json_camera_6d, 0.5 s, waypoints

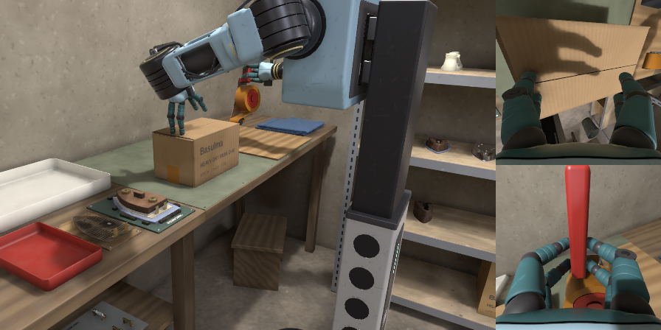R -2 -364 1514, -78 -9 62, 61 7 79, 15, tips 19 -16 129, 19 16 130, -19 15 130, -19 -16 130. L -190 -151 1231, 18 74 64, 46 -64 61, 112, tips 19 65 131, 19 -67 131, -19 -67 131, -19 66 131. Base. Camera 472, 3 -94 -33
{"right": {"position": [-0.002, -0.364, 1.514], "rotation": [0.112, -0.994, -0.003, 0.612, 0.067, 0.788], "gripper": 0.015, "thumb": [0.019, -0.016, 0.129], "index": [0.019, 0.016, 0.130], "middle": [-0.019, 0.015, 0.130], "ring": [-0.019, -0.016, 0.130]}, "left": {"position": [-0.190, -0.151, 1.231], "rotation": [-0.868, -0.187, 0.460, 0.463, -0.641, 0.613], "gripper": 0.112, "thumb": [0.019, 0.065, 0.131], "index": [0.019, -0.067, 0.131], "middle": [-0.019, -0.067, 0.131], "ring": [-0.019, 0.066, 0.131]}, "base": [0.000, 0.000, 0.000]}

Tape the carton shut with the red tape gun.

{"right": {"position": [-0.002, -0.365, 1.514], "rotation": [0.112, -0.994, -0.001, 0.612, 0.068, 0.788], "gripper": 0.000, "thumb": [0.020, 0.005, 0.120], "index": [0.018, -0.021, 0.105], "middle": [-0.020, -0.020, 0.106], "ring": [-0.020, 0.021, 0.104]}, "left": {"position": [-0.188, -0.157, 1.259], "rotation": [-0.868, -0.187, 0.460, 0.459, -0.656, 0.599], "gripper": 0.101, "thumb": [0.019, 0.066, 0.131], "index": [0.019, -0.060, 0.133], "middle": [-0.019, -0.062, 0.133], "ring": [-0.019, 0.065, 0.132]}, "base": [-0.008, 0.019, -0.001]}
